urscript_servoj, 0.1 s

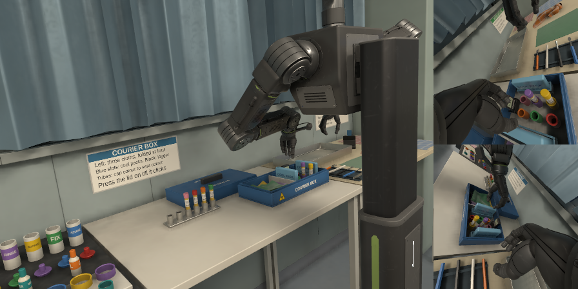R joints 30 111 -74 122 140 -21 -78, 301 -398 205, 0 1 -100, 69 72 0, 32, tips 13 17 105, 18 62 105, 4 62 105, -11 62 102, -23 63 92. L joints 48 4 -88 101 21 -70 49, 357 -175 144, 1 -1 -100, -66 75 -1, 30, tips 13 -18 105, 18 -61 106, 4 -61 106, -11 -61 102, -23 -63 92. Torso joints 854. Base. Camera -464 921 473, 76 -63 -19, -65 -75 -10
servoj([0.5291, 1.9299, -1.2867, 2.1264, 2.4367, -0.3670, -1.3572]) # right
rq_move(153) # right
set_thumb([0.013, 0.017, 0.105]) # right
set_index([0.018, 0.062, 0.105]) # right
set_middle([0.004, 0.062, 0.105]) # right
set_ring([-0.011, 0.062, 0.102]) # right
set_little([-0.023, 0.063, 0.092]) # right
servoj([0.8353, 0.0657, -1.5373, 1.7633, 0.3618, -1.2259, 0.8542]) # left
rq_move(160) # left
set_thumb([0.013, -0.018, 0.105]) # left
set_index([0.018, -0.061, 0.106]) # left
set_middle([0.004, -0.061, 0.106]) # left
set_ring([-0.011, -0.061, 0.102]) # left
set_little([-0.023, -0.063, 0.092]) # left
set_torso([0.854])
set_base([0.000, 0.000, 0.0000])

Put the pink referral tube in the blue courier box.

servoj([0.5299, 1.9304, -1.2879, 2.1258, 2.4373, -0.3675, -1.3585]) # right
set_thumb([0.013, 0.017, 0.104]) # right
servoj([0.8357, 0.2302, -1.5069, 1.9050, 0.3724, -1.2355, 0.8590]) # left
rq_move(154) # left
set_thumb([0.013, -0.017, 0.104]) # left
set_index([0.018, -0.061, 0.105]) # left
set_middle([0.004, -0.062, 0.106]) # left
set_little([-0.023, -0.064, 0.092]) # left
set_base([0.000, 0.000, -0.0001])
